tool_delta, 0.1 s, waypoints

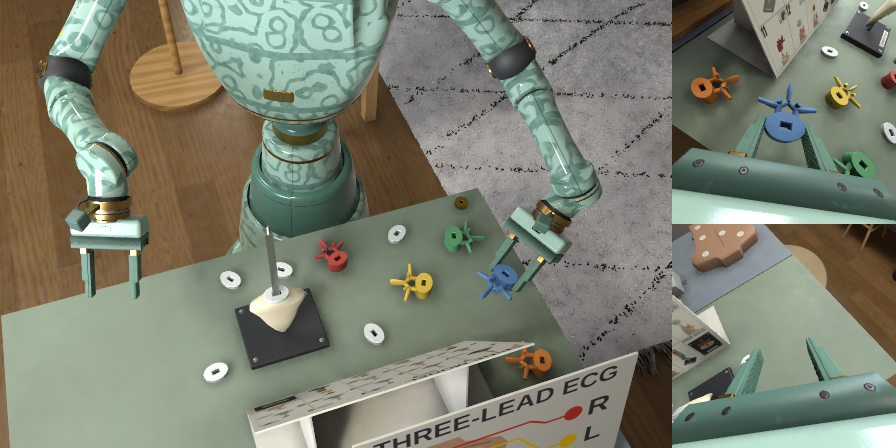R -360 1002 627, -3 77 -64, -100 0 4, 61. L 318 1144 748, -52 73 -44, -64 1 77, 50. Base. Camera 1218, 0 80 60, 100 0 0

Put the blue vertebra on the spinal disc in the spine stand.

R499500500500500500500 L579524491477513569490 B500500500
